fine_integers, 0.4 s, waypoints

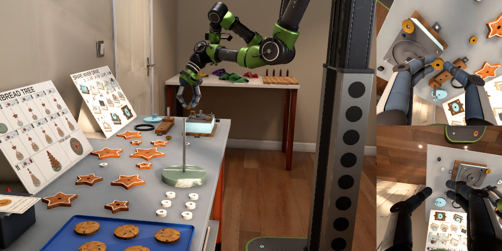R 412 -295 1150, 3 -1 -100, -11 99 -1, 27, tips 0 -23 145, 12 21 146, -12 21 146. L 521 -56 984, 4 -5 -100, 83 56 1, 16, tips 0 16 145, 12 -17 146, -12 -17 146. Base. Camera 445 1555 1302, 4 -97 -25, -100 -5 1
41188,-29519,114981,-1689,31103,-209,2660,0,-2271,14526,1151,2101,14631,-1152,2096,14646,52091,-5560,98382,14548,27228,-353,1624,0,1637,14487,1152,-1659,14599,-1152,-1735,14642,0,0,0

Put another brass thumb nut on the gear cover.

41199,-29518,114981,-1690,31104,-211,2696,0,-2294,14540,1152,2110,14625,-1152,2064,14616,51868,-5568,97339,14551,27228,-356,140,0,877,14212,1151,-986,14394,-1151,-1170,14411,-2,-5,-1
